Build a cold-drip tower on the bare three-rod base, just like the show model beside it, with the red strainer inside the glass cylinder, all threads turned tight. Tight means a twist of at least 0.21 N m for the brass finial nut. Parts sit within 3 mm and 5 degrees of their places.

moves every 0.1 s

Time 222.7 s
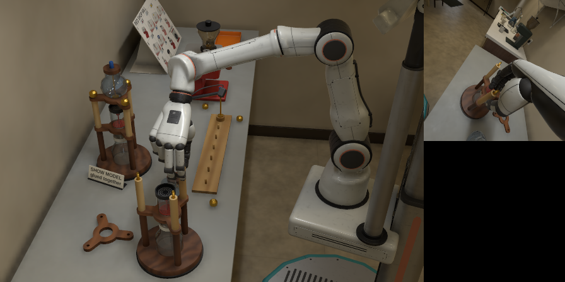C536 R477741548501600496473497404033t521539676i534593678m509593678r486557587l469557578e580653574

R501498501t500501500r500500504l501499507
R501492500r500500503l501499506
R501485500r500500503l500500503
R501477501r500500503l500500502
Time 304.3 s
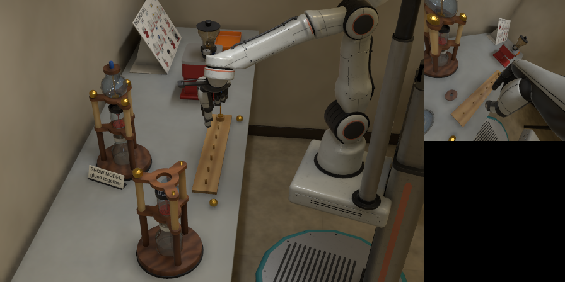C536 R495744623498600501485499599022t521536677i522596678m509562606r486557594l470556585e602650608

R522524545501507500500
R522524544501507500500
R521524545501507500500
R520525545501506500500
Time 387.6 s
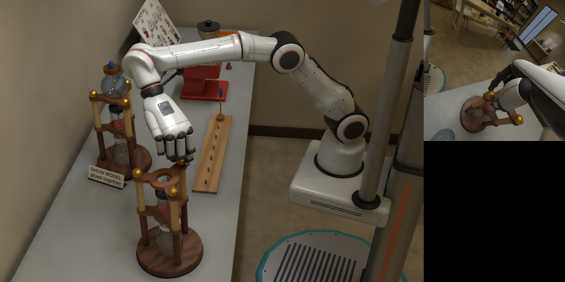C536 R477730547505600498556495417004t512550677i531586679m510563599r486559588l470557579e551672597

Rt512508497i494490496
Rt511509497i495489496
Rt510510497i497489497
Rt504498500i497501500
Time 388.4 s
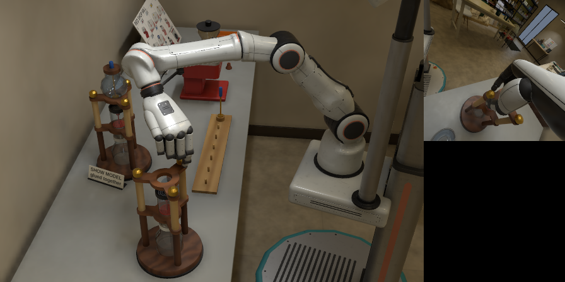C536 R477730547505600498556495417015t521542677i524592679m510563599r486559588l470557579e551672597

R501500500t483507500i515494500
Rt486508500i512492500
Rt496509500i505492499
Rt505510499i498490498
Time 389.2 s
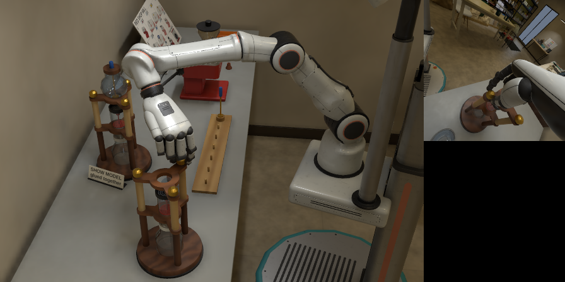C536 R477730547505600498556495417000t508553678i538583679m510563599r486559588l470557579e551672597

Rt510505498i494492496
R501499501t511506497i493491496
Rt511507497i492491496
Rt511508497i493490496
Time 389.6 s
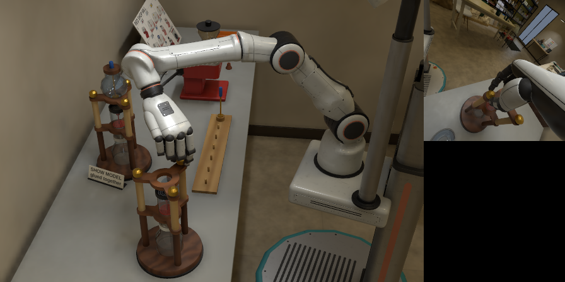C536 R477730547505600498556495417005t513549677i532586679m510563599r486559588l470557579e551672597

Rt511509497i495489496
Ri496489497
Rt504499500i496500500
Rt502497500i498503500
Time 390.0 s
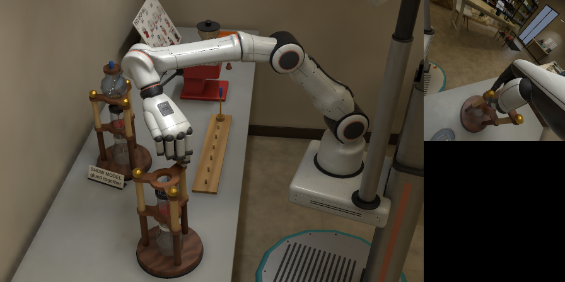C536 R476730547505600498556496417009t521545677i522588679m510563599r486559588l470557579e551672597

Rt502496500i500504500
Rt498497500i504503500
Rt490500500i510500500
Rt484505500i515496500
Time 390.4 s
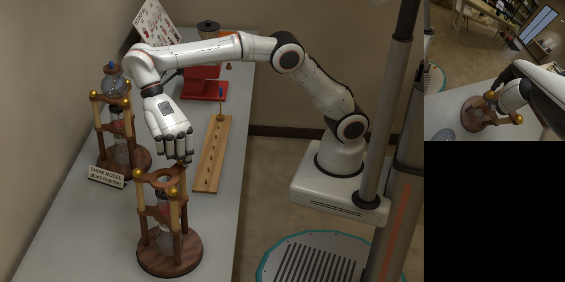C536 R477730547505600498556496417015t518541677i527592679m510563599r486559588l470557579e551672597

Rt484508500i514492500
Rt492509499i508492499
Rt501510499i500491498
Rt508511499i495489498
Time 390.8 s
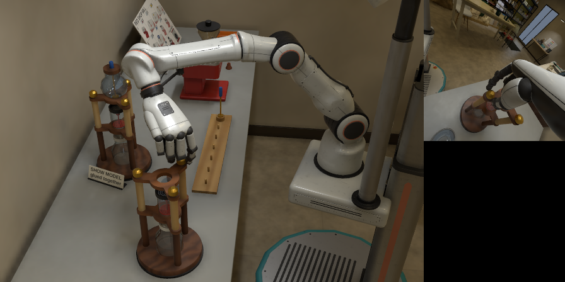C536 R477730547505600498556495417000t504552677i541583678m510563599r486559588l470557579e551672597

Rt509510499i493488497
Rt509505500i494491498
Rt509505499
Rt510505499i494492497
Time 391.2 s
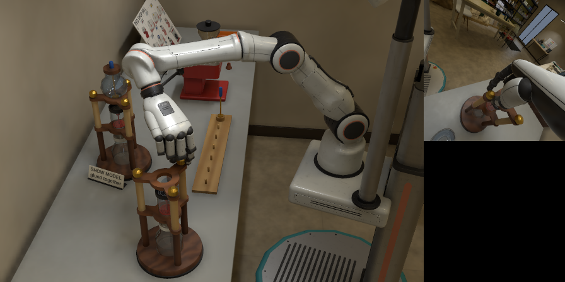C536 R477730547505600498556495417000t508553677i537584680m510563599r486559588l470557579e551672597

Rt511505498i493491496
Rt512506498i493491496
Rt512507497i493491496
Rt512508497i494490496
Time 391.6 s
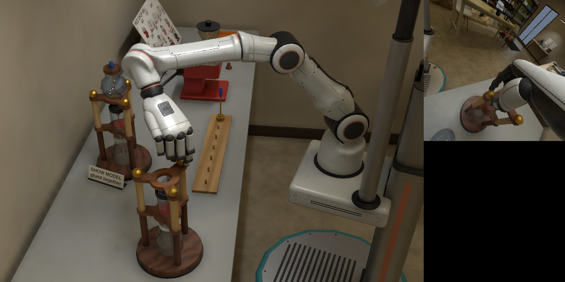C536 R477730547505600498556495417006t514548677i529587679m510563599r486559588l470557579e551672597

Rt511510497i495489496
Ri497489497
Rt503497500i498502500
Rt502495500i500505500
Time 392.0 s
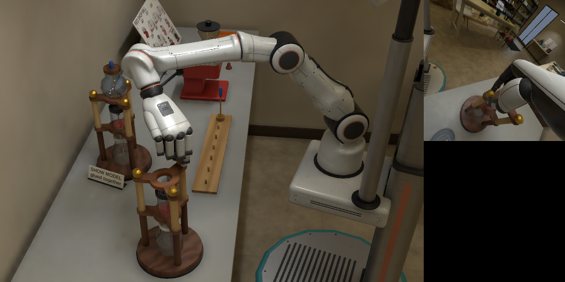C536 R476730547505600498556495417009t521546677i522588679m510563599r486559588l470557579e551672597

Rt500495500i501504500
Rt494498500i507502500
Rt486503500i513497500
Rt484507500i516493500
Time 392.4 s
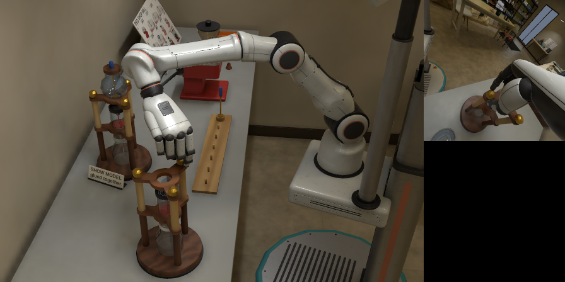C536 R477730547505600498556496417014t514542677i530591679m510563599r486559588l470557579e551672597

Rt488509500i511492500
Rt497509500i503492499
Rt505511499i496490498
Rt509511499i493487497
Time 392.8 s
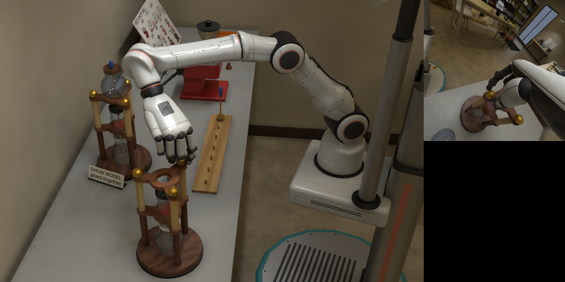C536 R477730547505600498556495417000t505554677i540583679m510563599r486559588l470557579e551672597

Rt509506499i494490497
Rt509504499
Rt510504499i495491497
Rt510505498i493491496
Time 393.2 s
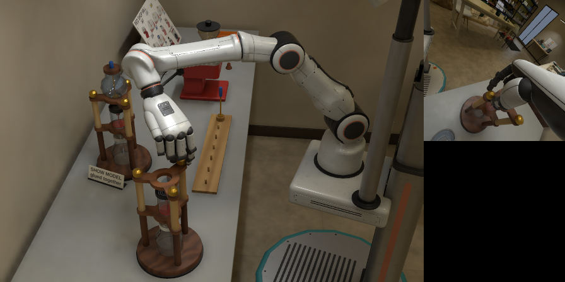C536 R477730547505600498556495417000t508552677i537584679m510563599r486559588l470557579e551672597

Rt511506498i492491496
Rt512507498i492491496
Rt512508497i494490496
Rt511510497i495489497
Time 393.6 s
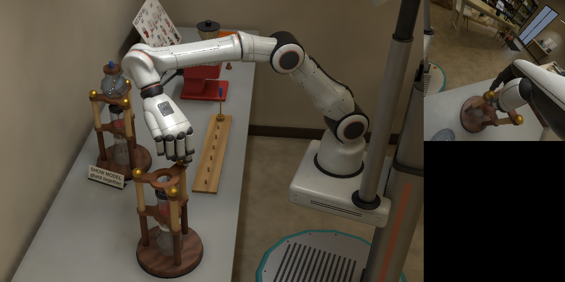C536 R477730547505600498556495417007t517547677i527588679m510563599r486559588l470557579e551672597

Ri497489497
Rt503499500i497500500
Rt502496500i499503500
Rt501495500i500504500
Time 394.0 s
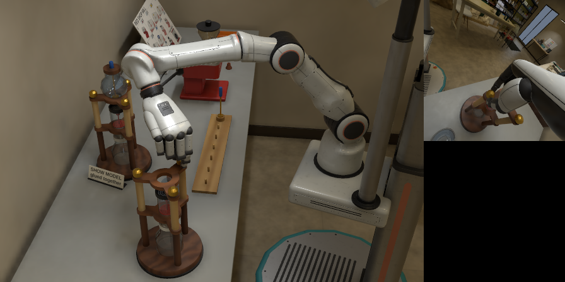C536 R477730547505600498556495417011t521544677i522589679m510563599r486559588l470557579e551672597

Rt496497499i504503499
Rt489501500i511500500
Rt484506500i515495500
Rt485509500i513492500
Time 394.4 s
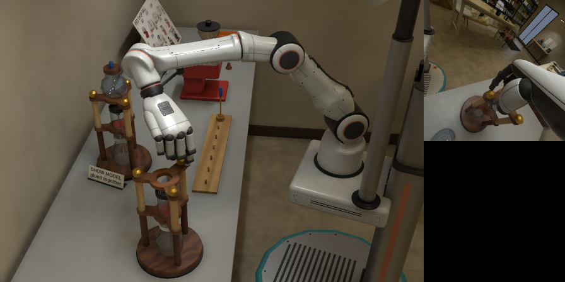C536 R477730547505600498556496417012t511543677i534590679m510563599r486559588l470557579e551672597

Rt493509499i506492499
Rt503510499i499490498
Rt509511499i495488497
Rt510507500i494490498
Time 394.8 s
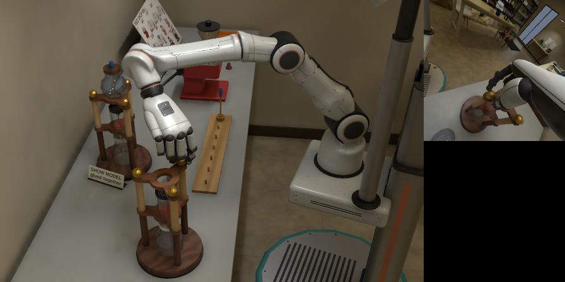C536 R477730547505600498556495417000t506554677i540583678m510563599r486559588l470557579e551672597

hold
Rt509505499i494491497
Rt510505498i494491496
Rt511505498i493492496
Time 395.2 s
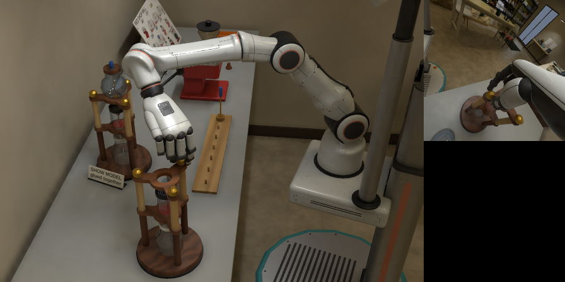C536 R477730547505600498556495417001t509552677i535584679m510563599r486559588l470557579e551672597

Rt512506498i493491496
Rt513507498i493491497
Rt512508497i493490496
Rt511510497
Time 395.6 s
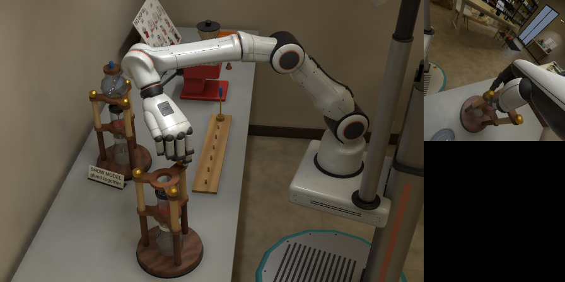C536 R476730547504600498556496417007t516547677i527588679m510563599r486559588l470557579e551672597

Rt505499500i497500500
Rt503497500i499502500
Rt502495500i500504500
R502499501t499496500i502503500
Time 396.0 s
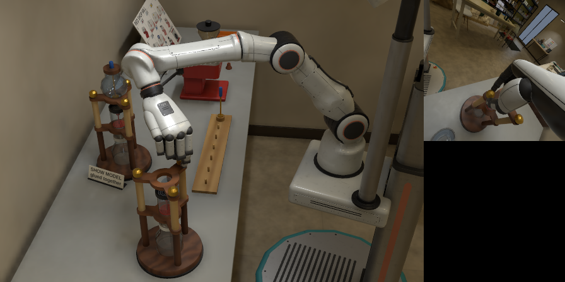C536 R476730547504600498556496417012t522544677i522590679m510563599r486559588l470557579e551672597

Rt492499500i508501500
Rt485504500i514496500
Rt484508500i515493500
Rt490509500i509492500
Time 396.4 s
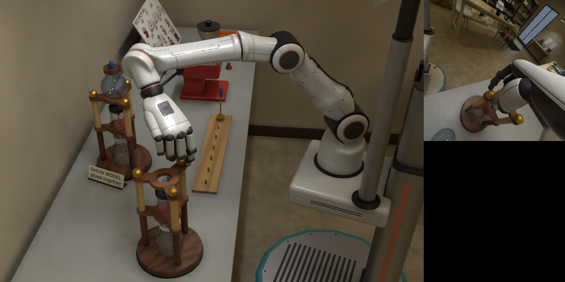C536 R477730547505600498556496417009t507545677i537588679m510563599r486559588l470557579e551672597

Rt499509500i501491499
Rt506511499i495489498
Rt509511498i494487496
Rt509506499i495490497
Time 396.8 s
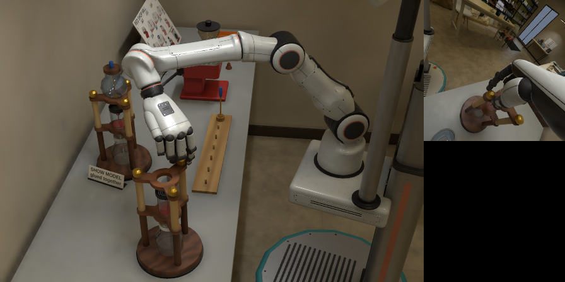C536 R477730547505600498556495417000t506554677i539583679m510563599r486559588l470557579e551672597

R501499501i495491497
Rt510504499i494492496
Rt511505498i493492496
Rt512505498i492492496
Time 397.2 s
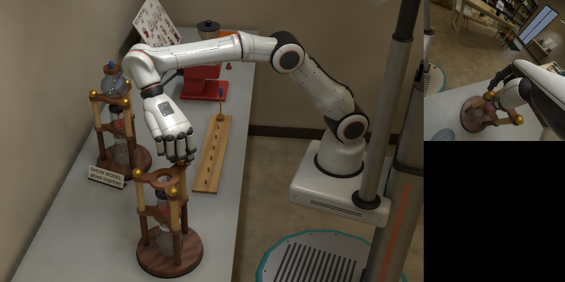C536 R477730547505600498556495417001t509552677i535585679m510563599r486559588l470557579e551672597

Rt512506498i492491497
Rt512508498i493490497
Rt511509497i495489497
Rt510510497
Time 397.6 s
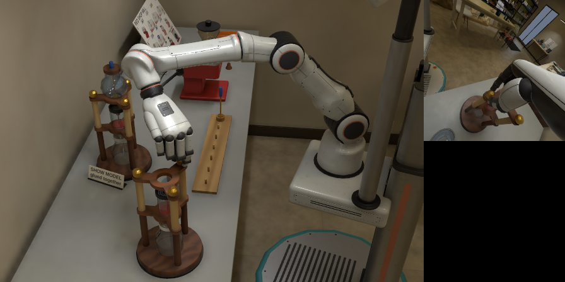C536 R477730547505600498556495417007t518547677i524588679m510563599r486559588l470557579e551672597

Rt504498500i498501500
Rt503495500i499504500
Rt501495500i500504500
Rt495497500i506502500
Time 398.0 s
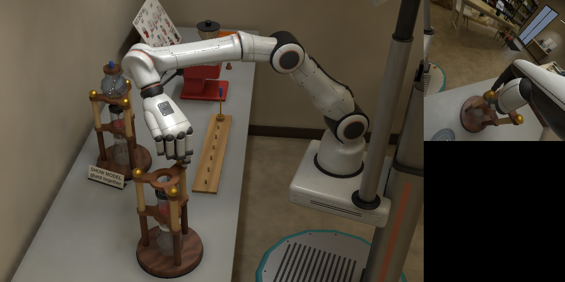C536 R477730547505600498556495417014t522542677i522591679m510563599r486559588l470557579e551672597

Rt487502500i512498500
Rt484507500i516494500
Rt487509499i513492499
Rt496509500i505492499
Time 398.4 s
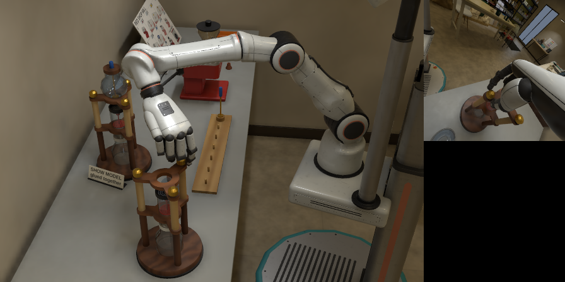C536 R477730547505600498556496417006t505547677i540586679m510563599r486559588l470557579e551672597

Rt504510499i497490498
Rt508511499i493488497
Rt509506500i494490498
Ri495491497
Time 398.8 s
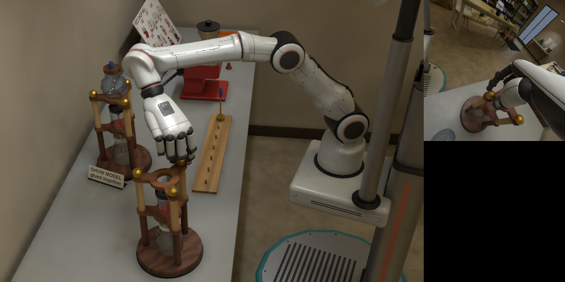C536 R477730547505600498556495417000t507553677i538583679m510563599r486559588l470557579e551672597

Rt509505499i494491497
Rt510506498i493492496
Rt511506497i493492496
Rt512507497i493491496
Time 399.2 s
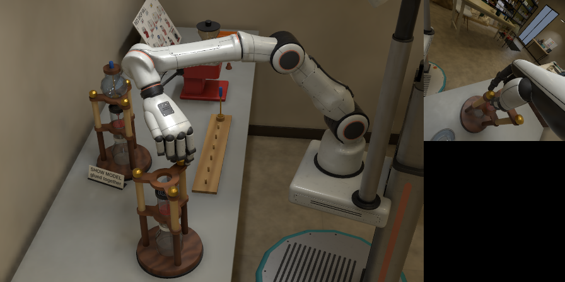C536 R477730547505600498556495417004t512550677i532586679m510563599r486559588l470557579e551672597

Rt511508497i493490496
Rt511509497i494489496
Ri496489497
Rt504499500i497500500
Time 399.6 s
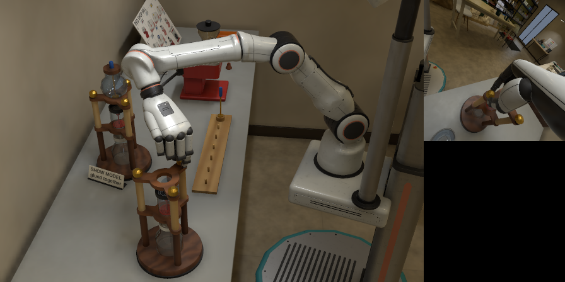C536 R476730547505600498556496417009t520546677i523588679m510563599r486559588l470557579e551672597

Rt502497500i499503500
Rt502496500i500504500
Rt497497500i503503500
Rt490500500i510500500
